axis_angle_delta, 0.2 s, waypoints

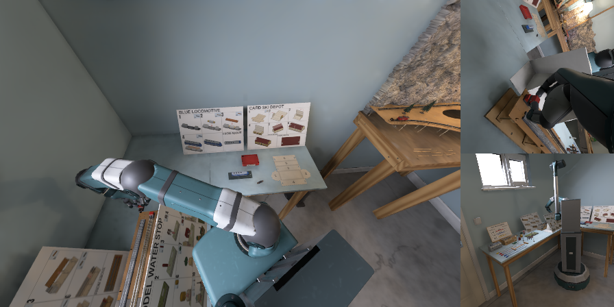R 443 340 138, -33 11 -94, -43 -90 5, 6, tips 18 31 107, 18 60 108, 7 45 63. Base. Camera 4 133 858, 53 -34 -78, -54 -84 0

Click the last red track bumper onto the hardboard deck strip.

position: -0.3 0.3 -0.9; rotation: -0.89 -0.08 -0.44 2.6; gripper: 0.0; thumb: -0.1 0.2 -0.1; index: 0.1 -0.7 -0.4; middle: 0.0 0.0 0.0
base: 0.0 0.0 0.0
